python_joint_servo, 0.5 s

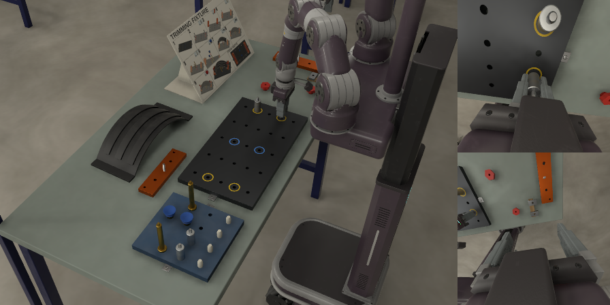R joints 44 6 28 107 0 40 -44, 301 -424 301, 0 0 -100, 0 -100 0, 94. L joints -48 47 37 80 1 16 48, 319 -103 56, 0 -1 -100, 0 -100 1, 24. Torso joints 837. Base. Camera -200 1361 1320, 33 -64 -69, -89 -45 0
right.servo_j([0.769, 0.102, 0.483, 1.860, -0.005, 0.691, -0.766])
right.gripper.move(0.094)
left.servo_j([-0.841, 0.823, 0.642, 1.395, 0.011, 0.275, 0.833])
left.gripper.move(0.024)
torso.move(0.837)
base.move(0.000, 0.000, 0.000)

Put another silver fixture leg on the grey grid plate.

right.servo_j([0.769, 0.101, 0.483, 1.861, -0.005, 0.690, -0.766])
left.servo_j([-0.841, 0.858, 0.642, 1.369, 0.014, 0.267, 0.830])
left.gripper.move(0.041)
